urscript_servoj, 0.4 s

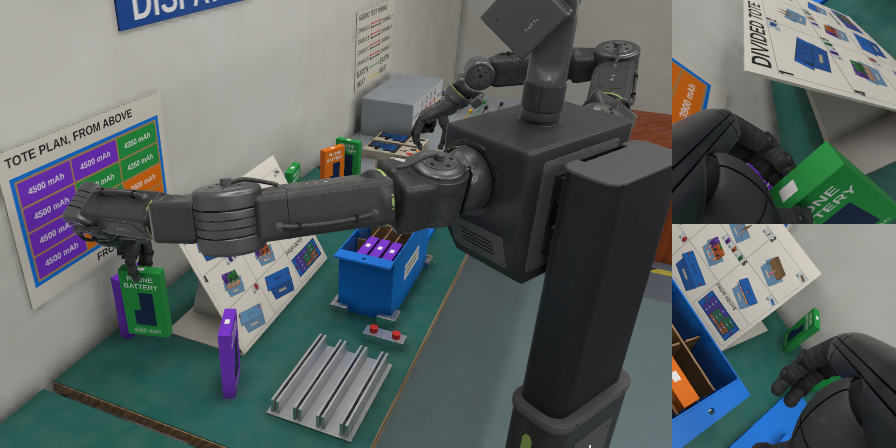R joints 120 65 -120 117 102 -45 -2, 483 -198 304, 0 0 -100, 65 76 0, 36, tips 12 15 105, 20 64 105, 5 64 106, -8 34 55, -18 32 50. L joints 99 79 -115 63 136 -64 -77, 479 543 210, 0 0 -100, -69 72 0, 16, tips 13 -23 105, 20 -52 105, 6 -52 105, -8 -33 51, -17 -32 46. Torso joints 789. Base. Camera -526 841 839, 71 -53 -47, -59 -80 2
servoj([2.1023, 1.1279, -2.1003, 2.0337, 1.7725, -0.7858, -0.0383]) # right
rq_move(140) # right
set_thumb([0.012, 0.015, 0.105]) # right
set_index([0.020, 0.064, 0.105]) # right
set_middle([0.005, 0.064, 0.106]) # right
set_ring([-0.008, 0.034, 0.055]) # right
set_little([-0.018, 0.032, 0.050]) # right
servoj([1.7331, 1.3779, -2.0044, 1.0945, 2.3694, -1.1142, -1.3353]) # left
rq_move(203) # left
set_thumb([0.013, -0.023, 0.105]) # left
set_index([0.020, -0.052, 0.105]) # left
set_middle([0.006, -0.052, 0.105]) # left
set_ring([-0.008, -0.033, 0.051]) # left
set_little([-0.017, -0.032, 0.046]) # left
set_torso([0.789])
set_base([0.000, 0.000, 0.0000])

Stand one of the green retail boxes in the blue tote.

servoj([2.1028, 1.1290, -2.1004, 2.0348, 1.7716, -0.7858, -0.0379]) # right
set_thumb([0.013, 0.015, 0.105]) # right
servoj([1.9707, 1.5188, -1.8621, 1.3866, 2.0647, -1.2601, -0.9045]) # left
rq_move(250) # left
set_thumb([0.014, -0.043, 0.098]) # left
set_index([0.018, -0.043, 0.102]) # left
set_middle([0.005, -0.041, 0.101]) # left
set_ring([-0.008, -0.033, 0.052]) # left
set_little([-0.017, -0.033, 0.046]) # left
set_base([0.000, 0.000, -0.0002])
